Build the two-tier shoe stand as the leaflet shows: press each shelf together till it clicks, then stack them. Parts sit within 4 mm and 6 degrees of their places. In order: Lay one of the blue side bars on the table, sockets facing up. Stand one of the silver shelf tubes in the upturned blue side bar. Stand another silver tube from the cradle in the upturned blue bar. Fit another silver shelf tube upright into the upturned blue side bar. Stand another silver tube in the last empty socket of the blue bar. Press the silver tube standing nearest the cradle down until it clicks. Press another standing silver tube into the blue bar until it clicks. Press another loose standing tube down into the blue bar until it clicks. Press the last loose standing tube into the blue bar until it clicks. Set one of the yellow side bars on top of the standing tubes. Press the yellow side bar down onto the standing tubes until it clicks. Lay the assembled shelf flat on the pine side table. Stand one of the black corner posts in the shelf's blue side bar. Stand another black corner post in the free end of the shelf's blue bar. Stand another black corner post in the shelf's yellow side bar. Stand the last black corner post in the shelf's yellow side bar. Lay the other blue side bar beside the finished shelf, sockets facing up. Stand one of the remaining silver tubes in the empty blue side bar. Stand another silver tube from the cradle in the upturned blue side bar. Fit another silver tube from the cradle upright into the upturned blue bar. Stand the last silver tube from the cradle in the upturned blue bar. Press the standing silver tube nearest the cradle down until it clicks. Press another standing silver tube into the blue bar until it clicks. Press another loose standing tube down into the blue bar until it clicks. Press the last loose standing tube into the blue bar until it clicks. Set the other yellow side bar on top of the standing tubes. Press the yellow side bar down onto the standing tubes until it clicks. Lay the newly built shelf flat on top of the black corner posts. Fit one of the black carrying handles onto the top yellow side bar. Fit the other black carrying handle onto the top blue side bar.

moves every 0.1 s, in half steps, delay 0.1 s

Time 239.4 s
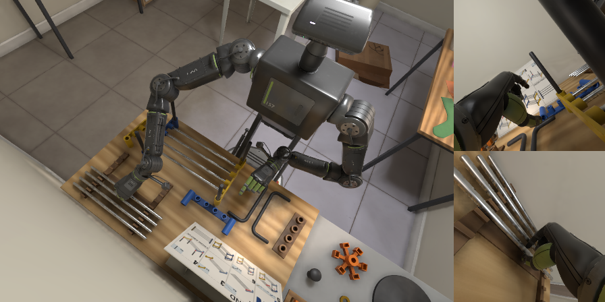C563 R422755322460590516445490417007t515531625i516563625m506543574r490540566l478539559e462681405 L546730321448565444545576547050t515497624i515409625m507456574r490459566l479461559e656717338

Rt500505500i500496500
Rt500501500i500499500
Rt501506498i501494498m500500499r500500499
Rt501512496i502489496m500500497r500500497l501500498
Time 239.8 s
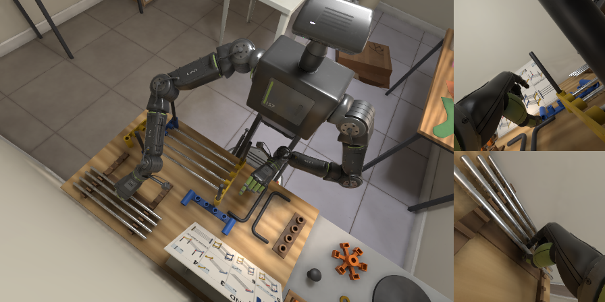C563 R422755322460590516445490417002t515535625i516560626m506543574r490540566l478539559e462681405 L546730322448565444545576547050t515497624i515409625m507456574r490459566l479461559e656717338

Rt501515495i502486495
Rt501514495m500500497r500500497l501501497
Rm500500497r500500497
Rm500500497l500500498
Rm500500497r500500497l500500498
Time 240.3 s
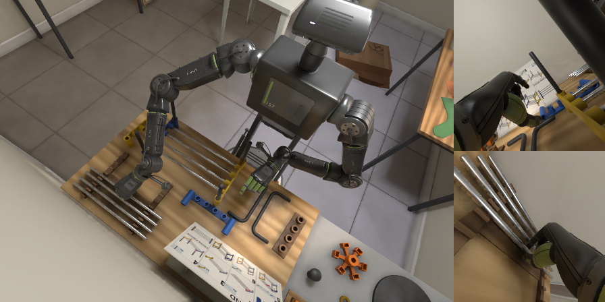C563 R422755322460590516445490417000t515537624i516558625m506544570r491540562l479540556e462681405 L546730321448565444545576547050t515497624i515409625m507456574r490459566l479461559e656717338

hold
Rm500500497r499500497l500501498
R503492500
R503484500m500500497r500501498l500501498
R499470501499500499500
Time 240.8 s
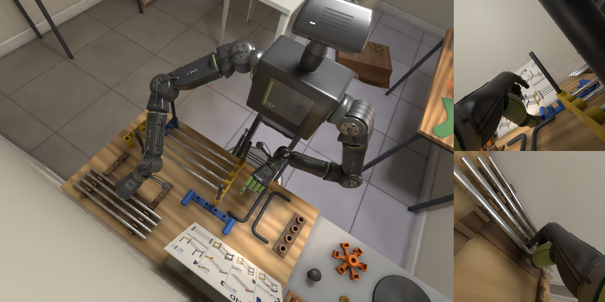C563 R423754322460590516445490417000t515537624i516558625m507544566r490540558l478540553e462680405 L546730321448565444545576547050t515497624i515409625m507456574r490459566l479461559e656717338

R493454504496498496500
R487434509490494490500m500501498r499501499l500501499
R481416515484490483500
R495408524481488477500
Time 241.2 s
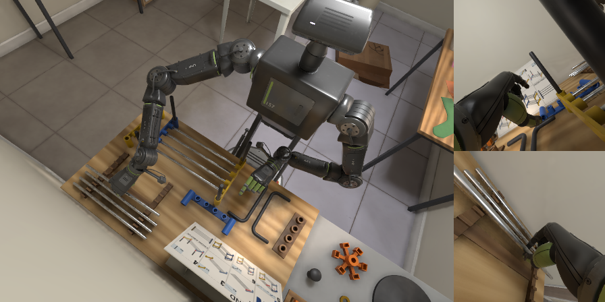C563 R420743323465593510447489416000t515537624i516558625m507545563r490541557l478542551e459676410 L546730321448565444545576547050t515497624i515409625m507456574r490459566l479461559e656717338

R526410531482486473500r500502499
R551418534485486470500e489448576
R564422536487484468500e494446569
R570426533487482468500e501456568
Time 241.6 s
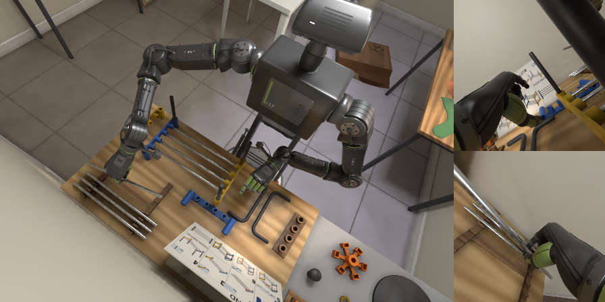C563 R427725329484599495453488412000t515537624i516558625m507545562r490543556l478542551e455665425 L546730322448565444545576547050t515497624i515409625m507456574r490459566l479461559e656717338

R574430532487482468500
R577434529488482470500
R581438528488480470500
R586442524488478470500
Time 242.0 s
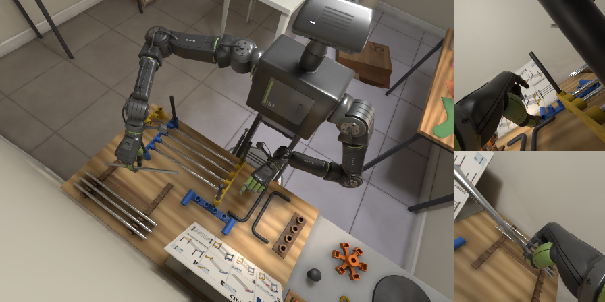C563 R443710335507599485463488408000t515537624i516558625m507545562r490543556l478542551e456657439 L546730322448565444545576547050t515497624i515409625m507456574r490459566l479461559e656717338

R587448520488478470500
R589454510490478471500
R589458501491476470500
R591464492491476470500
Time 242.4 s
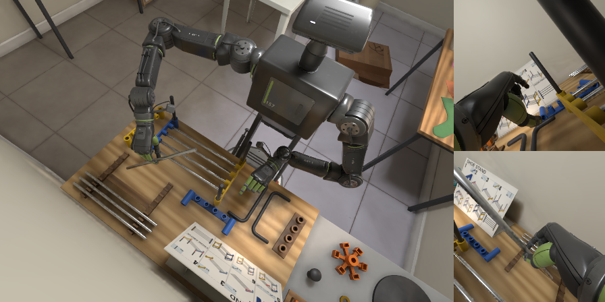C563 R463699339531593479476487404000t515537624i516558625m507545562r490543556l478542551e458653447 L546730322448565444545576547050t515497624i515409625m507456574r490459566l479461559e656717338

R591470483492476471500
R591474472494476470500
R592480463497478470500
R589488455501478469500e485522434
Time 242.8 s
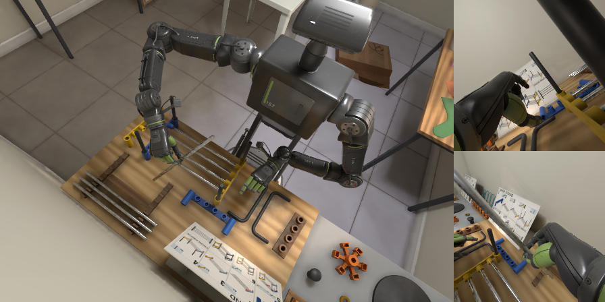C563 R483693334554582482490485402000t515537624i516558625m507545562r490543556l478542551e457655444 L546730322448565444545576547050t515497624i515409625m507456574r490459566l479461559e656717338

R585496445504478469500
R581502435507480469500
R579510429511482471500
R575514425512484472500
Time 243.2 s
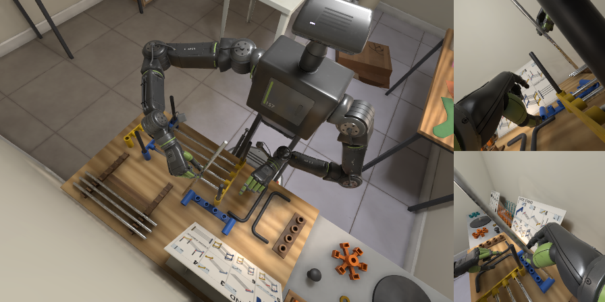C563 R502692322574568495503490401000t515537624i516558625m507545562r490543556l478542551e455662426 L546730322448565444545576547050t515497624i515409625m507456574r490459566l479461559e656718338

R573514423512484472500
R573514426512484472500
R572516430512484475500e539536395
R558518445511488479500e538528415
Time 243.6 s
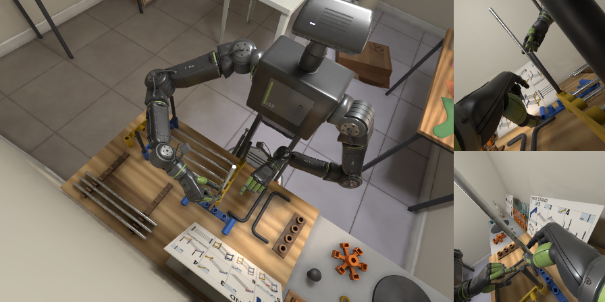C563 R518695306586550511515498401000t515537624i516558625m507545562r490543556l478542551e459672402 L546730321448565444545576547050t515497624i515409625m507456574r490459566l479461559e656718338

R536524466506492486500e530524450
R516522485
hold
hold
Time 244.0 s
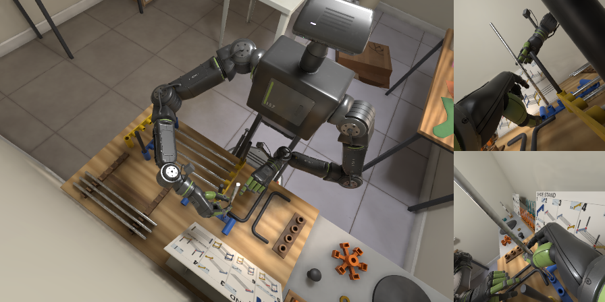C563 R525699299589542518520500402000t515537624i516558625m507545562r490543556l478542551e465677389 L546730321448565444545576547050t515497624i515409625m507456574r490459566l479461559e656717338

R500498503
hold
hold
hold
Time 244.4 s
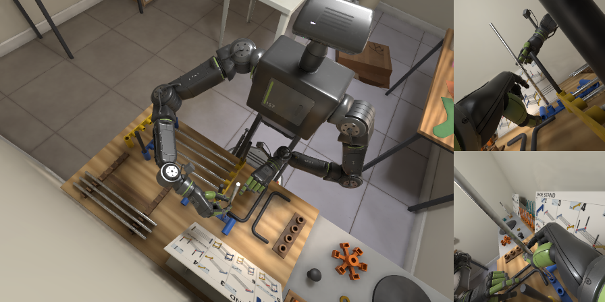C563 R525699299589542518520500402000t515537624i516558625m507545562r490543556l478542551e465677389 L546730321448565444545576547050t515497624i515409625m507456574r490459566l479461559e656717338

hold
R500500503
hold
R501498501
